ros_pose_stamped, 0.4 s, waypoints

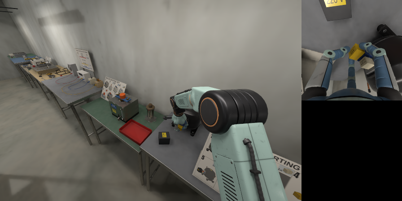R 563 -53 123, 7 -20 -98, 75 -64 19, 30, tips 0 -13 148, 27 15 151, -23 12 150. Base. Camera 62 201 699, 83 -8 -55, -10 -99 0
pose: {position: {x: 0.5630, y: -0.0533, z: 0.1228}, orientation: {x: 0.905, y: 0.411, z: -0.007, w: 0.106}}
gripper: {position: 0.0303}
thumb: {thumb_x: 0.0000, thumb_y: -0.0132, thumb_z: 0.1478}
index: {index_x: 0.0265, index_y: 0.0147, index_z: 0.1506}
middle: {middle_x: -0.0229, middle_y: 0.0124, middle_z: 0.1500}
base: {forward: 0.0000, left: 0.0000, turn_left: 0.000}

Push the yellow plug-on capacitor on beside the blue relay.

pose: {position: {x: 0.5611, y: -0.0520, z: 0.1227}, orientation: {x: 0.905, y: 0.411, z: -0.009, w: 0.105}}
gripper: {position: 0.0411}
thumb: {thumb_x: 0.0000, thumb_y: -0.0098, thumb_z: 0.1463}
index: {index_x: 0.0335, index_y: 0.0187, index_z: 0.1506}
middle: {middle_x: -0.0359, middle_y: 0.0194, middle_z: 0.1500}
base: {forward: 0.0002, left: -0.0001, turn_left: 0.000}
